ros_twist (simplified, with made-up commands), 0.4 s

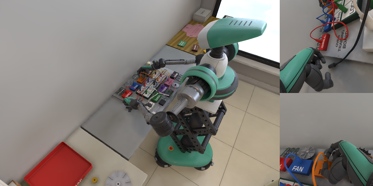R 539 5 869, 9 73 -68, 99 -11 2, 3, tips 19 34 106, 20 58 108, 6 46 62, -10 44 55, -22 42 51. L 440 315 849, 33 19 -92, -71 70 -11, 16, tips 17 -25 106, 17 -69 107, 6 -44 74, -10 -40 66, -21 -39 59. Base. Camera -98 951 1942, 37 -55 -75, -83 -56 0

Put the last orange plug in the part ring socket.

right_twist: {linear: {x: -0.003, y: -0.003, z: -0.009}, angular: {x: -0.16, y: 0.01, z: 0.00}}
right_gripper: {position: 0.000}
right_thumb: {thumb_x: 0.000, thumb_y: 0.000, thumb_z: 0.000}
right_index: {index_x: 0.000, index_y: 0.000, index_z: 0.000}
right_middle: {middle_x: 0.000, middle_y: 0.000, middle_z: 0.000}
right_ring: {ring_x: 0.000, ring_y: 0.000, ring_z: 0.000}
right_little: {little_x: 0.000, little_y: 0.000, little_z: 0.000}
left_twist: {linear: {x: 0.014, y: -0.021, z: -0.033}, angular: {x: 0.01, y: -0.01, z: 0.31}}
left_gripper: {position: 0.017}
left_thumb: {thumb_x: 0.000, thumb_y: 0.000, thumb_z: 0.000}
left_index: {index_x: 0.000, index_y: 0.000, index_z: 0.000}
left_middle: {middle_x: 0.000, middle_y: 0.000, middle_z: 0.000}
left_ring: {ring_x: 0.000, ring_y: 0.000, ring_z: 0.000}
left_little: {little_x: 0.000, little_y: 0.000, little_z: 0.000}
cmd_vel: {linear: {x: 0.000, y: 0.000}, angular: {z: 0.000}}
